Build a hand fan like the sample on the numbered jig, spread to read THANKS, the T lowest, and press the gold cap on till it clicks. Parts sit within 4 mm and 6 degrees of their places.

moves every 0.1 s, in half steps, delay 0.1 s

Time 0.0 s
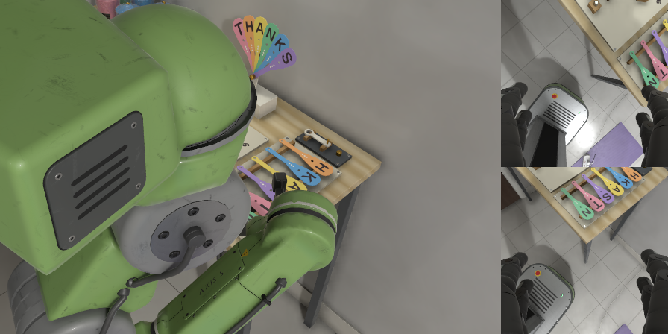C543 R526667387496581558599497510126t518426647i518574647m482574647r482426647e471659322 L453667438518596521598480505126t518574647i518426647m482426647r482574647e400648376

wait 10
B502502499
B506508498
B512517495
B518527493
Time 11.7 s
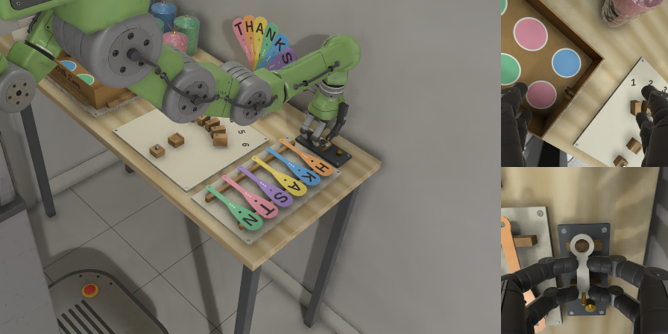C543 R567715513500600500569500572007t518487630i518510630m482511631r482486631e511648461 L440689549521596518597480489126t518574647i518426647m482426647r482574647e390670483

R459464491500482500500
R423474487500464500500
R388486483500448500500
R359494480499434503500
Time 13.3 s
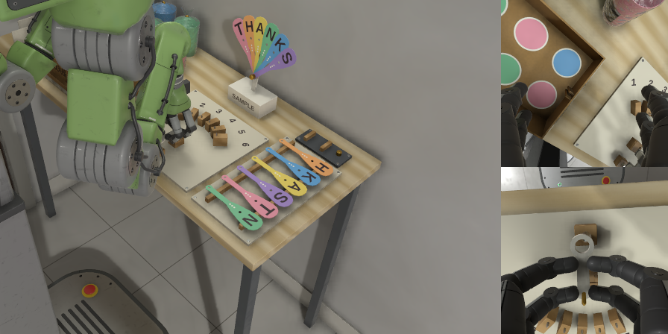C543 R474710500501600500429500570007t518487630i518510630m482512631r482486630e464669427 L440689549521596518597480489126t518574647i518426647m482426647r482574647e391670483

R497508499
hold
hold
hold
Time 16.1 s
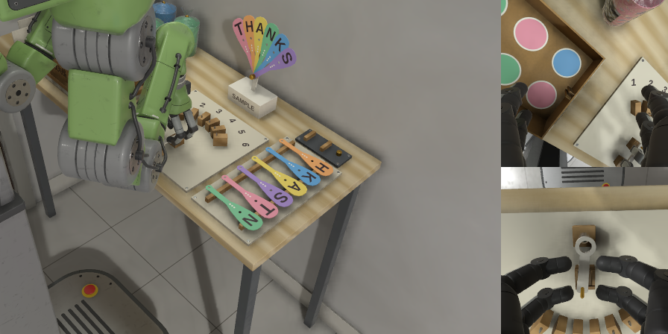C543 R474711501496600496428500569024t518480631i518520630m482520631r482480631e465668430 L440689549521596518597480490126t518574647i518426647m482426647r482574647e391670483

R505498502493498505500e505480515 Le500502500
hold
R499500498499500503500
hold
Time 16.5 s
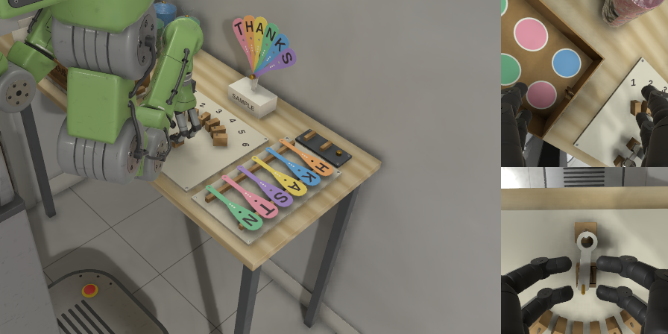C543 R475711502492599491427500568024t518480631i518520630m482520631r482479631e466664433 L440689549521596518597480489126t518574647i518426647m482426647r482574647e391670483

hold
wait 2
R501500497
R502500499
hold
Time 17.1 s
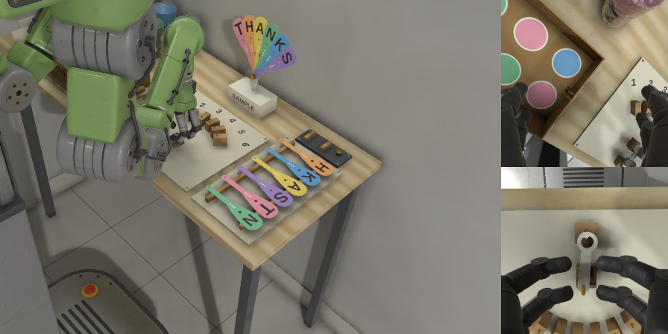C543 R475711502491599491427500568024t518480631i518520630m482520631r482479631e466665433 L440689549521596518597480489126t518574647i518426647m482426647r482574647e391670483

hold
hold
R497502497501506497500
R496504495502512495500
R496506495504514494500
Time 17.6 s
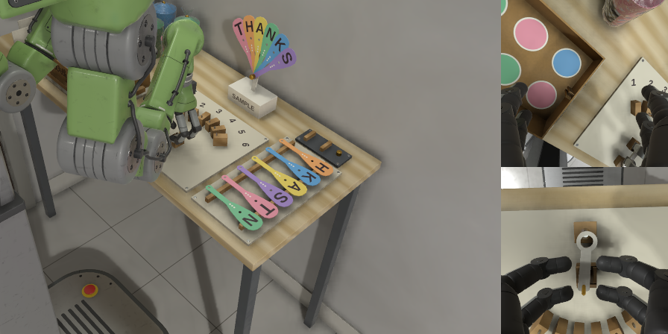C543 R475711502492599492429500570024t518480631i518520630m482520631r482479631e466665433 L440689549521596518597480490126t518574647i518426647m482426647r482574647e391670483

R497510497502514495500
R499512498
R499512498t500505500i500497500m500497500r500503500
R499510498t500507500i500495500m500495500r500505500
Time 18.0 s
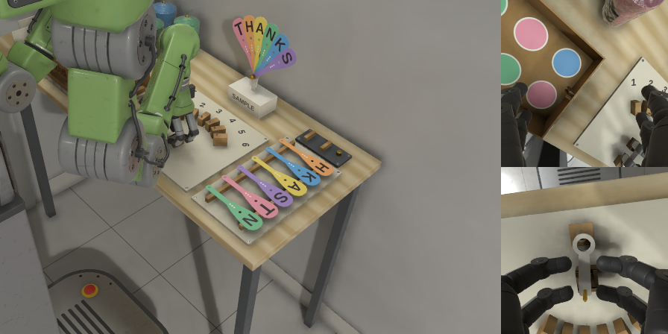C543 R475714501494600493434501575024t518480631i518520630m482520631r482479631e465667432 L440689549521596518597480490126t518574647i518426647m482426647r482574647e391670483

Rm500495500r500505500
R499502498i500495500m500495500r500505500
R499500498t500502500i500495500m500495500r500505500
Rt500502500i500495500m500495500r500505500
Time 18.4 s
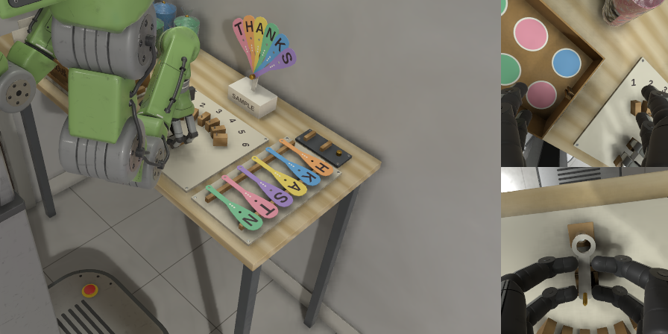C543 R475715501494600493434501575012t518487631i518515631m482515631r482485631e465668431 L440689549521596518597480489126t518574647i518426647m482426647r482574647e391670483

Rt500503500i500495500m500495500r500505500
Rt500504500i500495500m500500499r500500499
Rt500500499i500498499m500497498r500502498
Rt500502498i500495497m500494497r500506497
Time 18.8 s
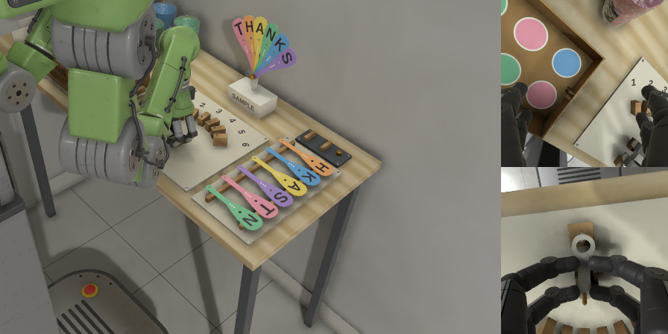C543 R475714502494600493434501575007t518488632i518511632m482513631r482487631e465668431 L440689549521596518597480490126t518574647i518426647m482426647r482574647e391670483

Rt500503497i500494496m500493497r500507497
R499500498t500504497i500493496m500492497r500508497
R499496498i500492495m500492496r500509496
R499494496502498499500t500505497m500491496
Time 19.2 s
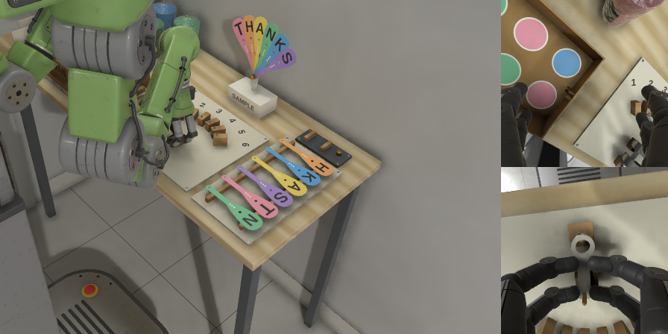C543 R475714502494600493434501575007t518488631i518511631m482512631r482487631e465668431 L440689549521596518597480490126t518574647i518426647m482426647r482574647e391670483

R496490495503496497500m500491495r500510495
R494488494507494495500
R491490493508490493500
R491494493506490494500
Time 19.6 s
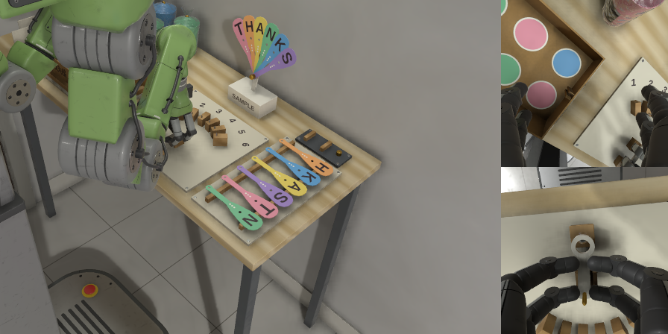C543 R474713501497600497432500573007t518488631i518511631m482512631r482487631e465668430 L440689549521596518597480489126t518574647i518426647m482426647r482574647e391670483

R494496494505492496500
R497498497
R497500499502498499500
hold
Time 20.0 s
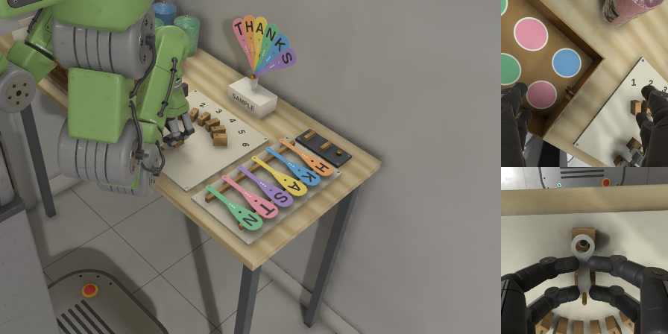C543 R473712500500600499428500570007t518488631i518511631m482512631r482487631e464669427 L440689549521596518597480490126t518574647i518426647m482426647r482574647e391670483

hold
hold
R499498496502500499500
R499500496
R499504496
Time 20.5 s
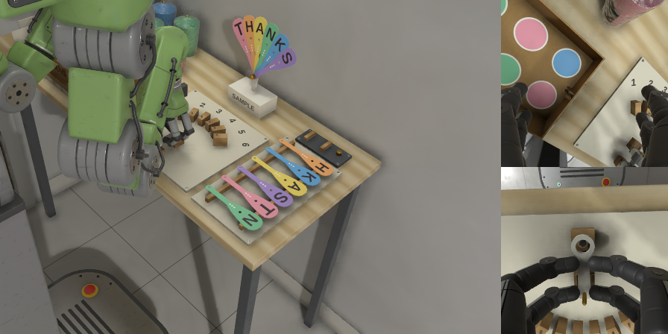C543 R473712500500600500428500569007t518488631i518511631m482512631r482487631e464669426 L440689549521596518597480490126t518574647i518426647m482426647r482574647e391670483

R499508498
R499510498
R499512498
R499510498
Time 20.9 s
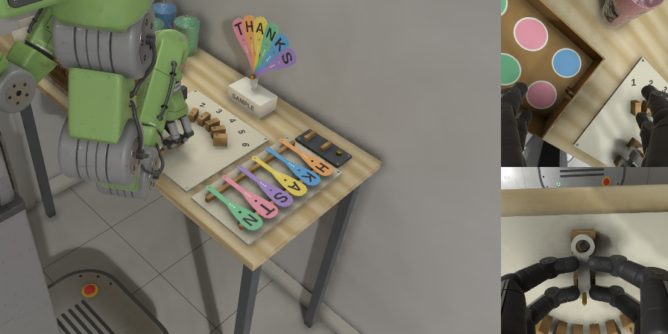C543 R473714500500600500428500570007t518488631i518511631m482512631r482487631e464669426 L440689549521596518597480489126t518574647i518426647m482426647r482574647e391670483

R499506498i500491494m500491496
hold
hold
R499500498t500504498i500493496m500494497r500507497
R499502498t500501499i500498499m500498499r500503499
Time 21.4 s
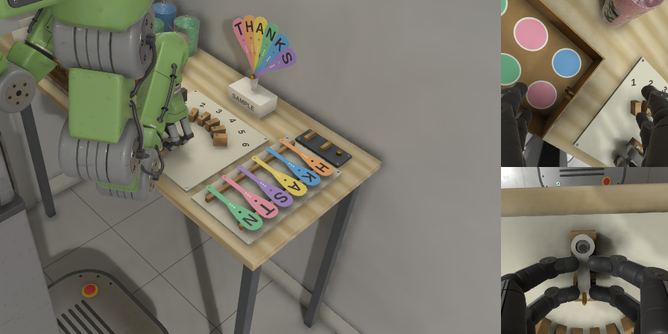C543 R473715500500600500428500570007t518488631i518511631m482512631r482487631e464670425 L440689549521596518597480490126t518574647i518426647m482426647r482574647e391670483

Rt500499500i500501500m500501500r500499500
Rt500498500i500502500m500502500
Rt500497500i500503500m500503500r500497500
Rt500497500i500503500m500504500r500496500
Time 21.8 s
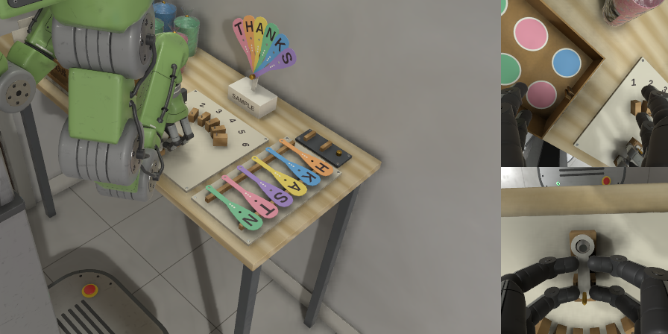C543 R473716500500600501428500570008t518487631i518511631m482513631r482487631e464670425 L440689549521596518597480489126t518574647i518426647m482426647r482574647e391670483

Rt500495500i500506500m500507500r500493500
Rr500493500
Rt500498500m500505501
Rm500504501
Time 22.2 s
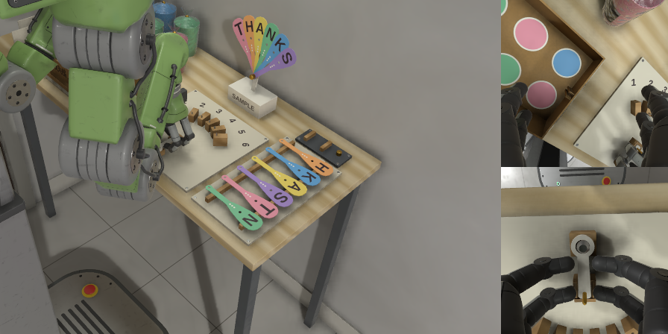C543 R473716500500600500428500570019t518482631i518517631m482518630r482481630e464670425 L440689549521596518597480490126t518574647i518426647m482426647r482574647e391670483

R500498500m500501500r500501500
R500492500m500499500r500503500
R499484498
R499474498m500498500
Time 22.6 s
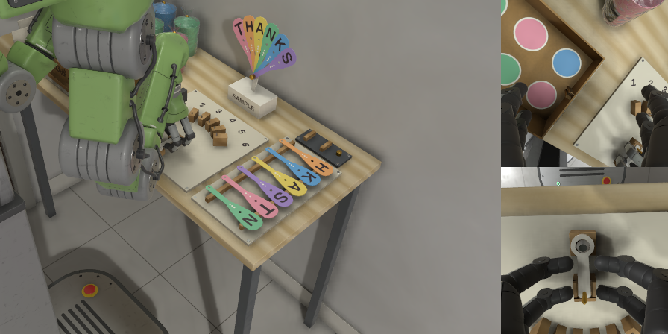C543 R473715500500600500428500569021t518482631i518518631m482520631r482480630e464670426 L440689549521596518597480490126t518574647i518426647m482426647r482574647e391670483

R501466497502502499500
R509466490500512500500
R527478475500530500500
R545490460500550500500
